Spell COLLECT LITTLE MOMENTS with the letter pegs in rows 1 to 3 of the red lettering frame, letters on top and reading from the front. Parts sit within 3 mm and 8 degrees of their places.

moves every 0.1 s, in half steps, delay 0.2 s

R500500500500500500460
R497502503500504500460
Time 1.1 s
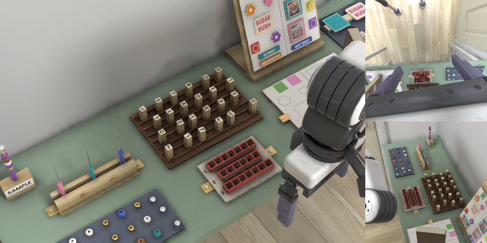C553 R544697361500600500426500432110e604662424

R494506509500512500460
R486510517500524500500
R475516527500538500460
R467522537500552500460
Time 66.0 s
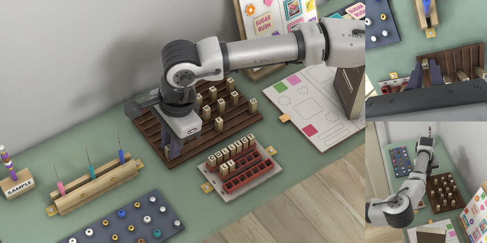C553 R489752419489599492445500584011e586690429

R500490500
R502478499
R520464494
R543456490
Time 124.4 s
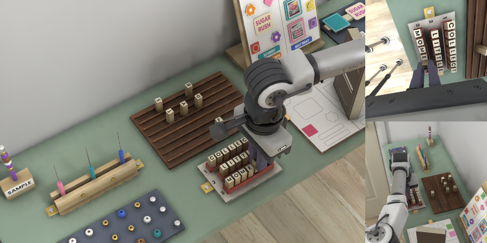C553 R531749409501600500445501584011e619685431

R500512500
hold
hold
R500502500500500500510
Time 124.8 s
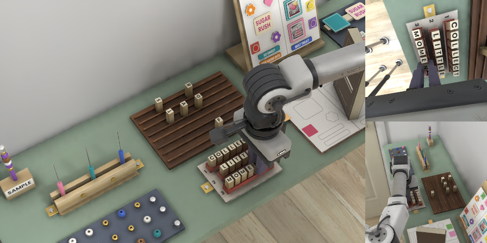C553 R531752409501600500445501584011e619686431

R500502500500500500508
hold
hold
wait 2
R500498500
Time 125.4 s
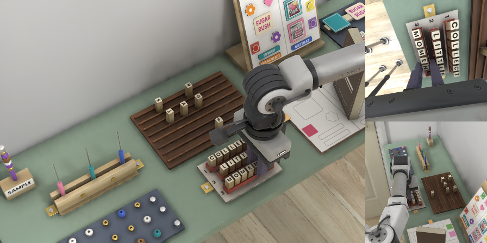C553 R531752409501600500445501584019e619686431

R500490500
R500480500
R500468500
R498460501500498500500
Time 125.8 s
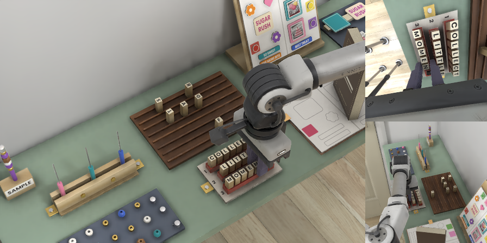C553 R531750409501600500445501584019e619685431

R488460509500488500500
R473466520500472500500
R450480538500446500500
R431490552500424500500
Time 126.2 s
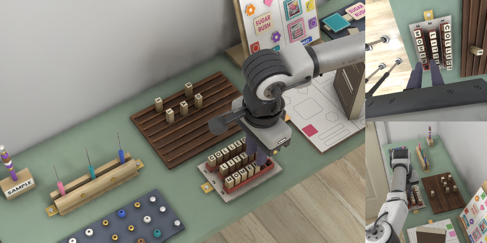C553 R529742411501600500438500578019e617682430

R415498565500406500500
R405500572500396500500
R400502577500390500500
R400504575501390502500
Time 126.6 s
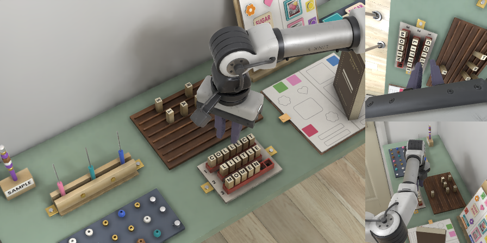C553 R512741424501600500404501526019e602686431

R408510569501398502500
R420514562502412500500
R440514546502434500500
R460510532501456502500
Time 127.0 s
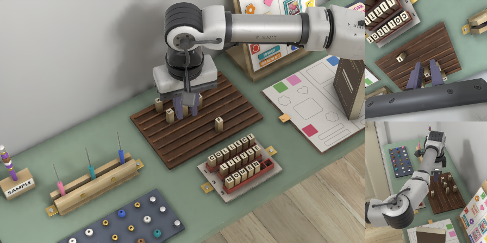C553 R493743438501600500410501456019e583690428

R482504516501478502500
R493502504502492500500
hold
R500500500
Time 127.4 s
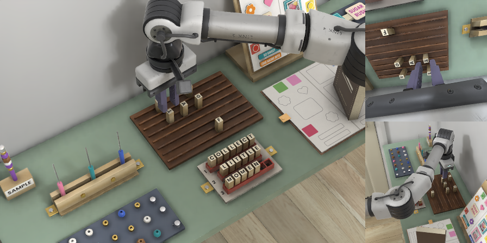C553 R488744442501600500421501439019e577691426

hold
R500508502
R500518500
R500530500
R500534500
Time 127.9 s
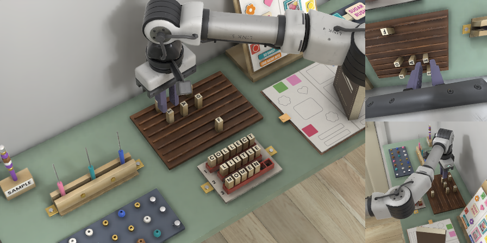C553 R488745442501600501421501439019e577692426

R500528500
R500520500500500500488
hold
hold
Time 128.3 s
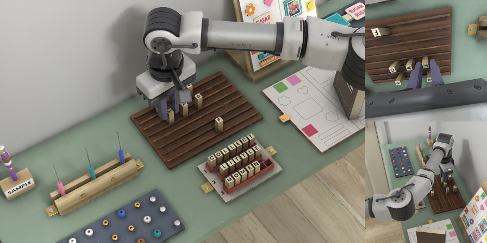C553 R488751442501600501421501439019e577695427

hold
R500500500
hold
R500498500
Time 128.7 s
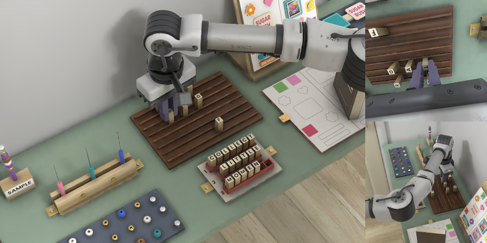C553 R488752442501600501421501439011e577695427

R500490500
R502480499500502500500
R512466491500514500500
R529454482500530500500
R553450467500552502500
